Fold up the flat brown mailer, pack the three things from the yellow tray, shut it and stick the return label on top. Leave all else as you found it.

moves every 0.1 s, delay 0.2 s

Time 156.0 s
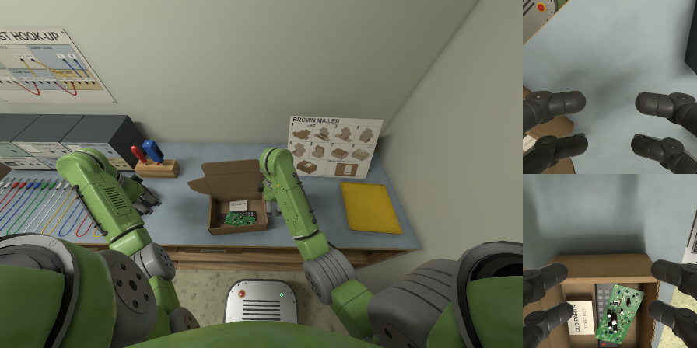C554 R512660325499600500510501400062t518461640i518539640m482539640r482461640e540624258 L397652321514599510423504564034t518525631i518475631m482475630r482525630e436614258

R501500500
hold
R495500499501508500500
R482502497502524500500e495502501
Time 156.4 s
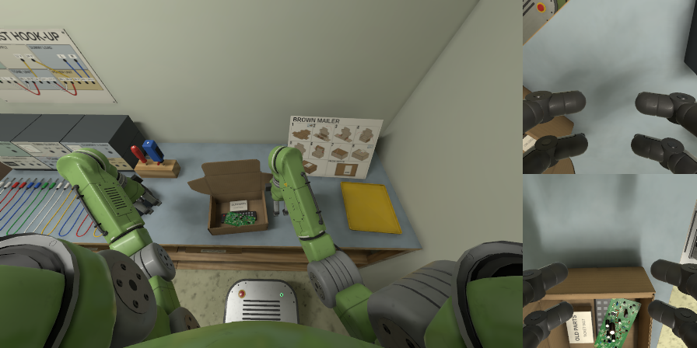C554 R516659325500600500510500400062t518461640i518539640m482539640r482461640e543623257 L397652321513599510423504564034t518525631i518475631m482475630r482525630e436614258

R472503496503538500500e492500502
R467504497503543500500e490500502
R466505497504544501500e488506505 Le500500501
R466504498504545502500
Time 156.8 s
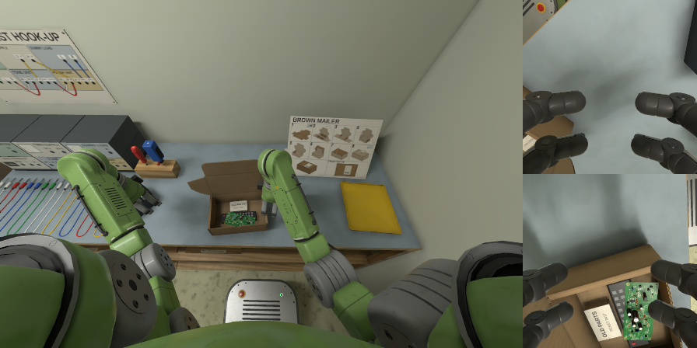C554 R510661324501600502480502402062t518461640i518539640m482539640r482461640e540623257 L397652321513599510423504564034t518525631i518475631m482475630r482525630e436614258

R467505498504545503500e486507505
R468506500504544503500
R469510502504544504500
R471512505505544504500
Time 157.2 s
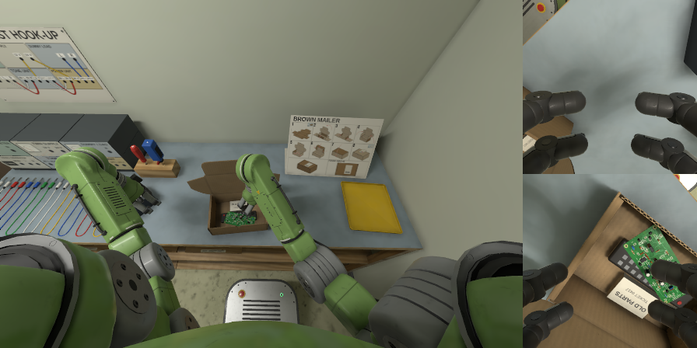C554 R494662324502600507421506439062t518461640i518539640m482539640r482461640e535625259 L398651321513599510423504564034t518525631i518475631m482475630r482525630e436613258

R473515508505544505500
R475518511505544505500
R481525510504536505500
R491537505503520503500
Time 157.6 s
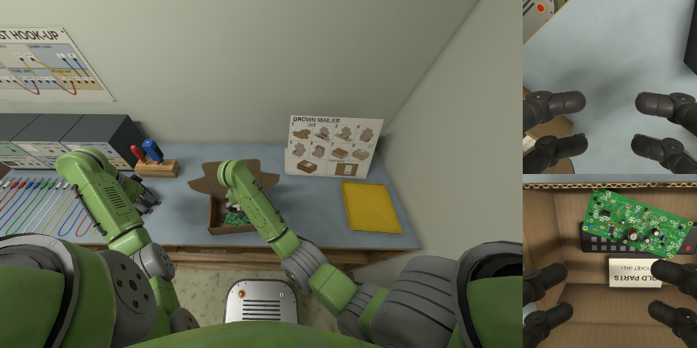C554 R482668327504599512400504497062t518461640i518539640m482539640r482461640e528629263 L398651321513599510423504564034t518525631i518475631m482475630r482525630e436613258

R499542500
R503535499
R503524499
R502516499
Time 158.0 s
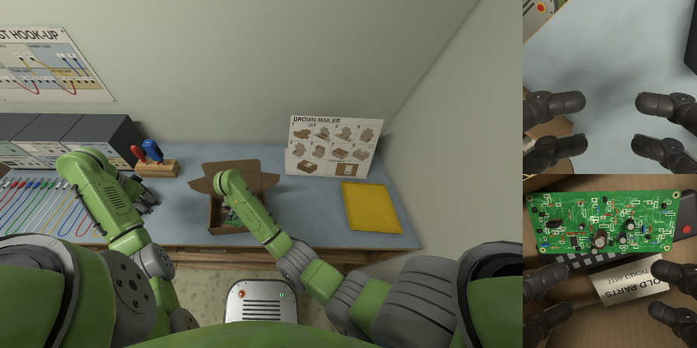C554 R478681329505599513403501523062t518461640i518539640m482539640r482461640e526635264 L398652321513599510423504564034t518525631i518475631m482475630r482525630e436613258

R501510499
R501505499
R501503500500499500500
R501503501500496500500
